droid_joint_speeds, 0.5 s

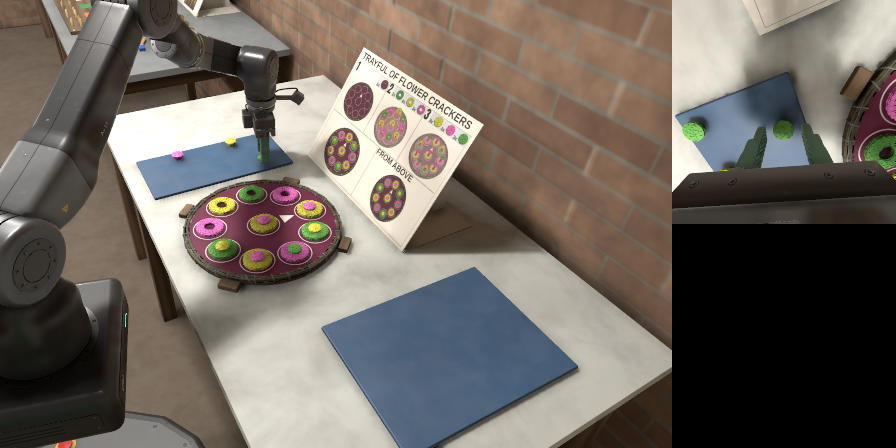R joints -56 66 51 0 63 57, 486 524 37, 0 0 -100, -1 -100 0, 44. Torso joints 465. Base. Camera 331 -606 739, 23 74 -63, 96 -26 4

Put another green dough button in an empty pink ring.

[0.00, 0.01, 0.01, 0.00, -0.04, 0.00, 0.79, 0.000, 0.000, 0.000, 0.000]
